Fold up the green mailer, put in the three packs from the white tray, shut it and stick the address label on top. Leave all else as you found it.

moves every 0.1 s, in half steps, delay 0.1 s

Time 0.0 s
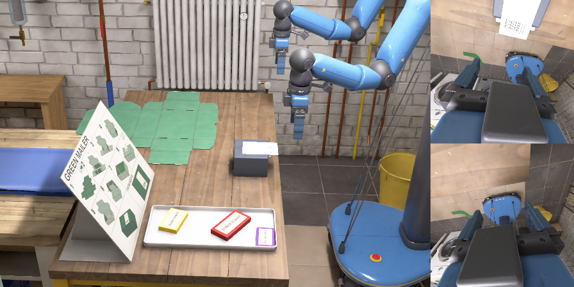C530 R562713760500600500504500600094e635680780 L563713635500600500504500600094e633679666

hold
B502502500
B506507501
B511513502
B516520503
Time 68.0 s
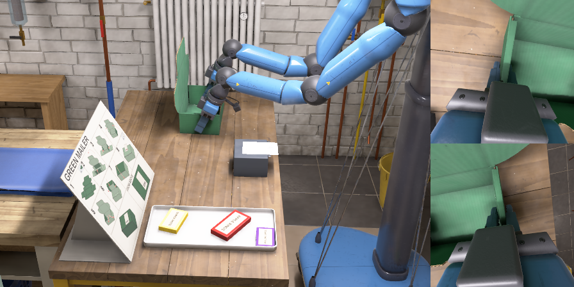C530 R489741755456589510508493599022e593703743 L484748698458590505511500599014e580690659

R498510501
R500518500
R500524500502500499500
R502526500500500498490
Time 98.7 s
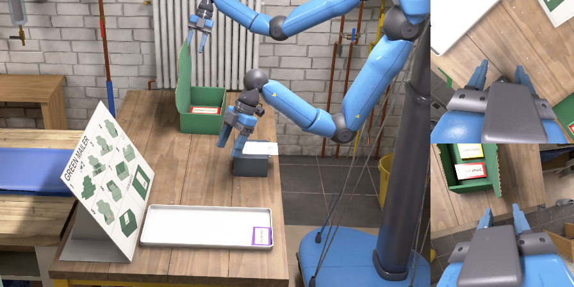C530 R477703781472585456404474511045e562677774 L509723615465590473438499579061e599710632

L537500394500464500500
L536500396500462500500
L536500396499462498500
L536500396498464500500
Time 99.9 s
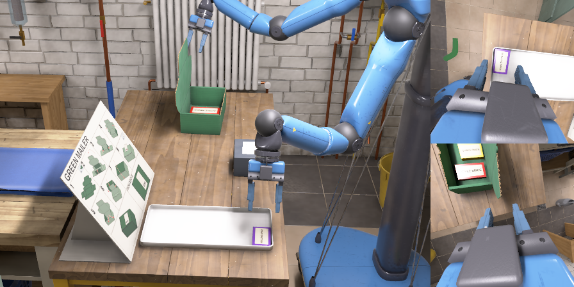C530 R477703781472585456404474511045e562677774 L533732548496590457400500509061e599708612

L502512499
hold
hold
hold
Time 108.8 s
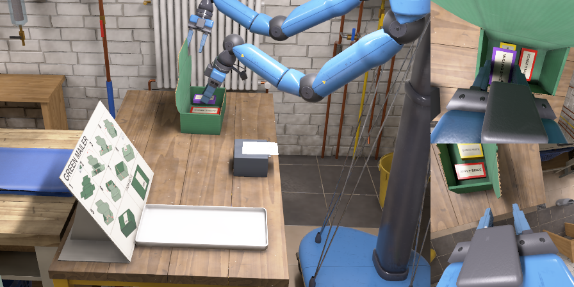C530 R477703781472585456404474511045e562677774 L490723716457590504510500599048e580691668

L503506610
L502502570
L500500529
L499498504
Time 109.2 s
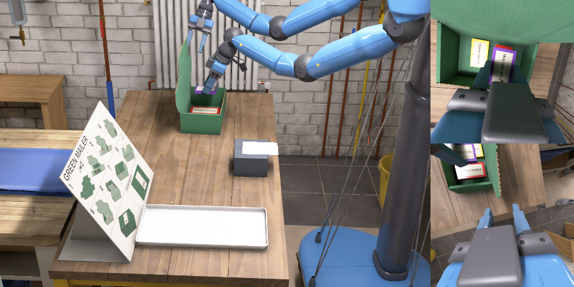C530 R477703782472585456404474511045e562677774 L490725736456590504510500599048e576679682

hold
hold
hold
L498534501
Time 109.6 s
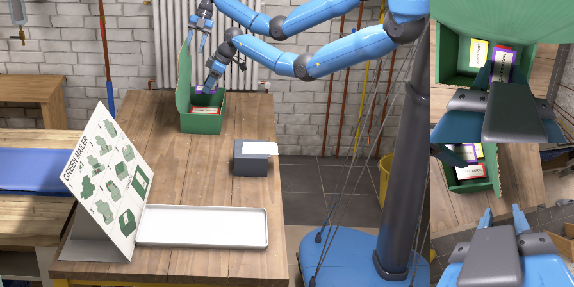C530 R477703781472585456404474511045e562677774 L490724736456590505510500599048e576679682

L498566501
L496576499
L496572499
L498552500
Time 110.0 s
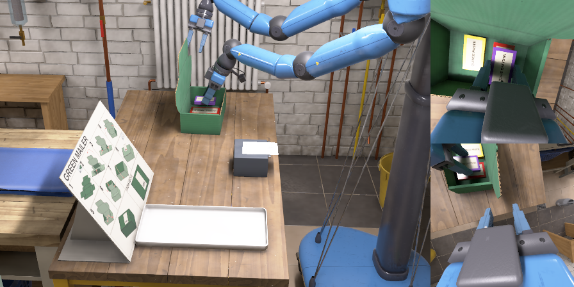C530 R477703781472585456404474511045e562677774 L490738736457590504510500600048e576678682

L500530500500500500511
L502514500
hold
hold
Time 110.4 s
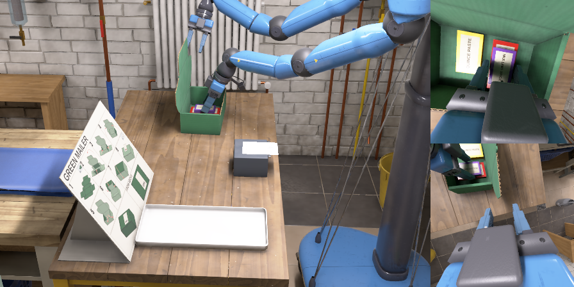C530 R477703781472585456404474511045e562677774 L489745736457590504510500600059e574675683

hold
hold
L504448499
L509396498500502502500
L511394478499514504500
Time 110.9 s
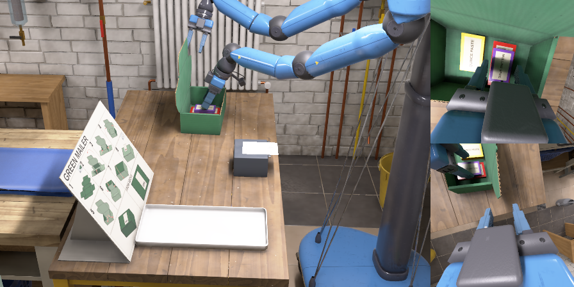C530 R477703781472585456404474511045e562677774 L490733736456590504511500599059e577679681

L511412453497528503486
L506434431495542505500
L499456416494554509500
L495472406494560509500
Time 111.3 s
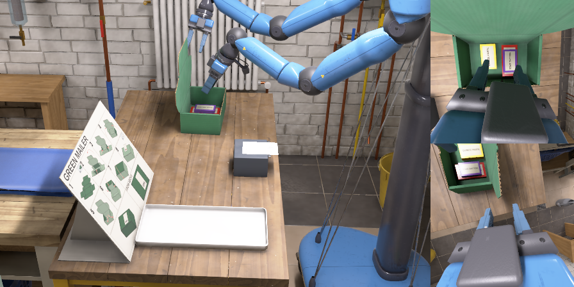C530 R477703781472585456404474511045e562677774 L491718723455588516540504592045e580691670

L493474404494560509500
L492472402493560511500
L490470399493562511500
L486470392494562509500
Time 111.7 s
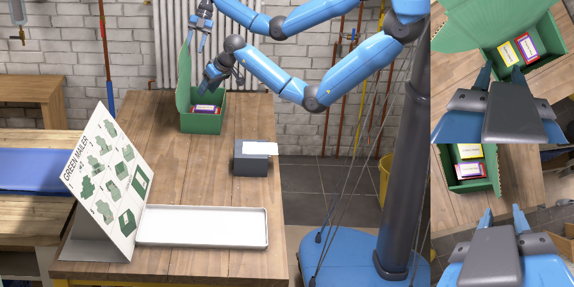C530 R477703781472585456404474511045e562677774 L490712701459585532576513563045e580697655

L480470382494560509500
L466470390494560509500
L449472408494560509500
L437478442494554509500
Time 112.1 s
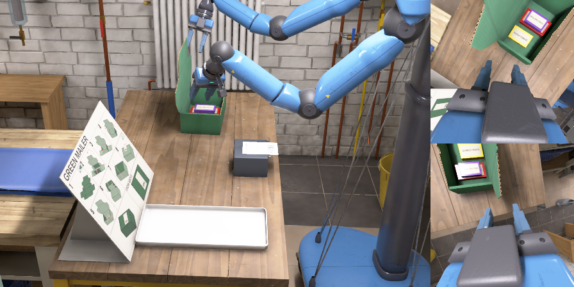C530 R477703781472585456404474511045e562677774 L482706677472585545595520522045e570691642

L430484482494544507500
L425488505494538507500
L440490509496528507500
L472494504497514503500
